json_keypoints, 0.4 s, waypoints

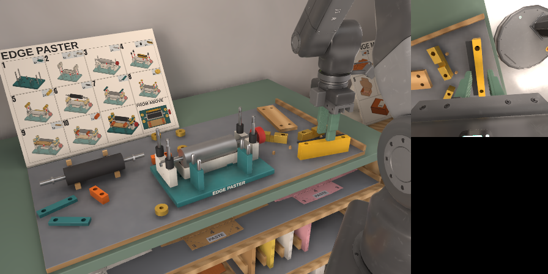R 266 -340 895, 0 0 -100, -69 72 0, 30. Base. Camera 122 483 1319, 44 -76 -48, -87 -49 -4
{"arm": {"points": [265.7, -339.8, 1014.6, 283.1, -357.8, 894.6, 248.7, -322.1, 894.5]}, "base": [0.0, 0.0, 0.000]}

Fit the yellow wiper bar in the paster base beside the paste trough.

{"arm": {"points": [265.8, -339.9, 1001.0, 283.2, -357.2, 880.9, 248.6, -321.7, 881.0]}, "base": [-0.4, -0.1, 0.000]}
